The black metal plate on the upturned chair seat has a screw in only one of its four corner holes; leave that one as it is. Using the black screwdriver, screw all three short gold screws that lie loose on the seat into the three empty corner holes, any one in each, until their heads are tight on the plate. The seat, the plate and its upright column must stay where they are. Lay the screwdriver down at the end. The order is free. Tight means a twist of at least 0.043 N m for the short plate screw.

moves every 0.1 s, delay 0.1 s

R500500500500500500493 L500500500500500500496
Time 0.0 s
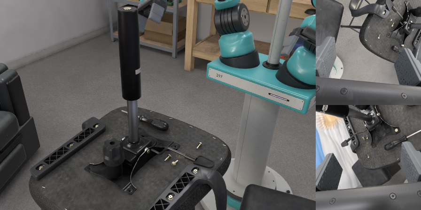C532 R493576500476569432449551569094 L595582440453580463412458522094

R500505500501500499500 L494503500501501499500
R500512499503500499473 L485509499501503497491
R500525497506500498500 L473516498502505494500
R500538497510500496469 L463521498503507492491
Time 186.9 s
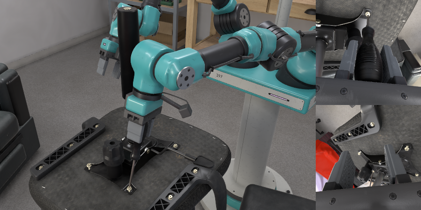C532 R460618494467588465573547549048 L490618411480597485464478409034

L500499499510448508500
L500501499509456506500
L500504500505477503500
L499505499501493501500
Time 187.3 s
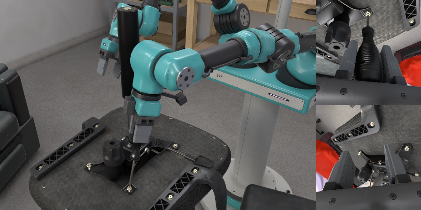C532 R460618494467588465573547549048 L490619411481597485531492405034

L500502500
L500502500
hold
hold
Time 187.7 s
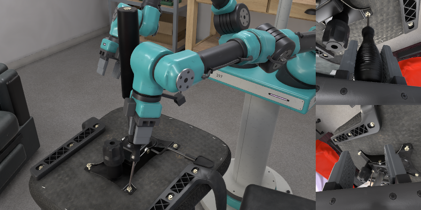C532 R460618494467588465573547549048 L490619411480597484534492406034

L500502500496522497500
L499502500492544494500
L499502500490553492500
L499502501490552492500
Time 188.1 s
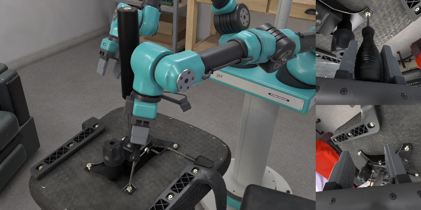C532 R460618494467588465573547549048 L490619411480597485493483402034

L500502501490553492500
L500502501490553492500
L500502500490553492500
L500502500490554492500
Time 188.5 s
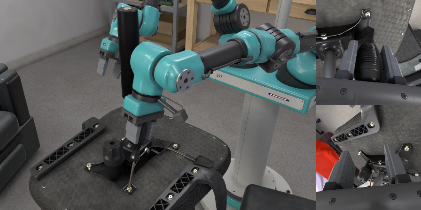C532 R460618494467588465573547549048 L490619411480597485425475439034

L500502501490553492500
L500502501490553492500
L500502500490552492500
L501502500490553492500
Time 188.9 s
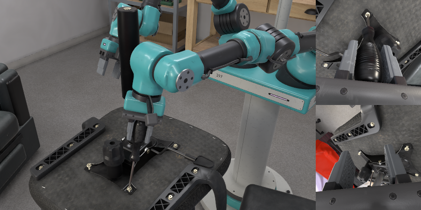C532 R460618494467588465573547549048 L490619411480597485403482514034

L501502500490553492500
L501502500490553492500
L500502500490553492500
L500502500490552492500
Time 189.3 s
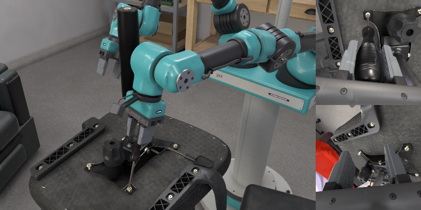C532 R460618494467588465573547549048 L490620411481597486441500581034

L500502500490552492500
L500502499490553492500
L500502499490553492500
L501501500491546493500
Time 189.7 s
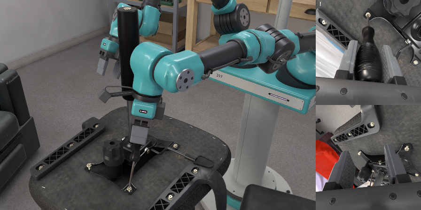C532 R460618494467588465573547549048 L491620411481597485516518597034

L501498500495526496500
L501496501500502500500
L501496501505475504500
L500497501508456507500
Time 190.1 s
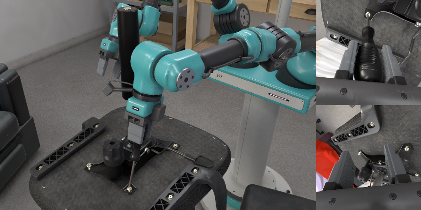C532 R460618494467588465573547549048 L491619412481597485539521590034

L499499500510449507500
L500499500510449508500
L500500500510448508500
L500498500510448508500
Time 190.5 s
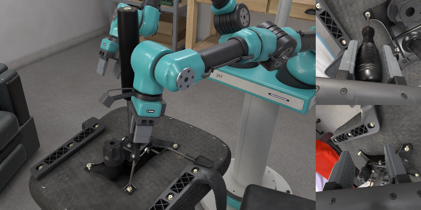C532 R460618494467588465573547549048 L491619412481597485465507593034

L499501501510448507500
L499499500510448507500
L499500500510447508500
L500500500510448508500
